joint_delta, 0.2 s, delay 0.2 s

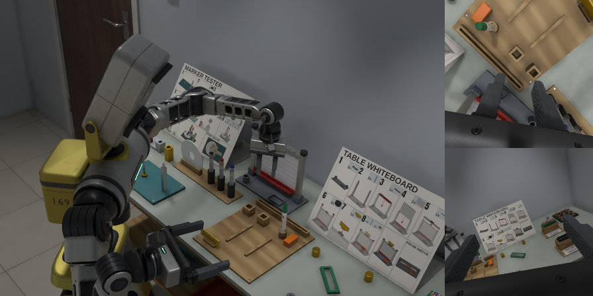R joints 12 39 52 139 -84 82 2, 345 -298 480, 81 58 -7, 57 -82 -10, 110. L joints 62 65 -55 99 -96 99 -66, 434 351 217, -1 -7 -100, -100 10 0, 36. Torso joints 443. Base. Camera 468 -1180 1310, -10 83 -55, 99 13 2

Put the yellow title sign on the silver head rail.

L406556491664487394783500 B500500500
